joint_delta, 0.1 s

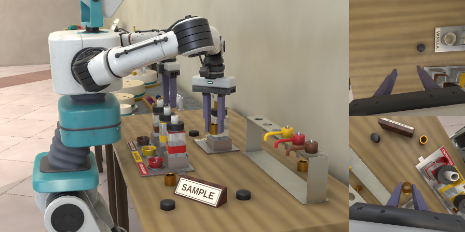R joints 114 40 -112 111 -75 78 22, 418 -163 947, 0 -1 -100, -70 71 -1, 33. L joints 91 63 -84 124 94 -96 -112, 370 259 943, 0 0 -100, 12 -99 0, 69. Torso joints 341. Base. Camera -25 -1520 1364, 22 94 -25, 97 -23 -3

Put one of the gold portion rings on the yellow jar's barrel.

R528436535512548509571490 L500501500500501500500500 B500500500
